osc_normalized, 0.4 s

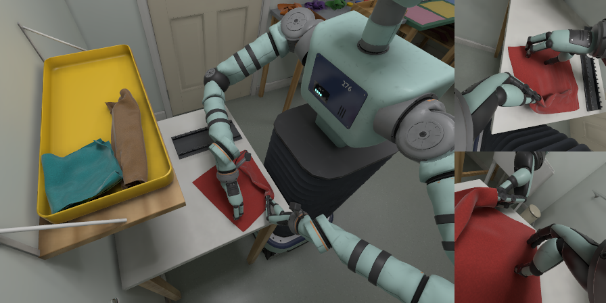R 422 83 13, 0 0 -100, 15 99 1, 47, tips 12 9 105, 18 69 106, 3 69 105. L 312 113 39, -28 -93 -25, -67 0 74, 0, tips 13 -44 103, 22 -39 105, 5 -43 107. Base. Camera 583 335 709, -26 -53 -80, -91 41 3

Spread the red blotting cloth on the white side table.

[0.108, -0.025, -0.014, -0.004, 0.002, -0.192, -0.19, 0.000, 0.000, 0.000, 0.000, 0.000, 0.000, 0.000, 0.000, 0.000, 0.000, 0.000, 0.000, 0.000, 0.000, 0.000, 1.00, 0.000, 0.000, 0.000, 0.000, 0.000, 0.000, 0.000, 0.000, 0.000, 0.000, 0.000, 0.000]
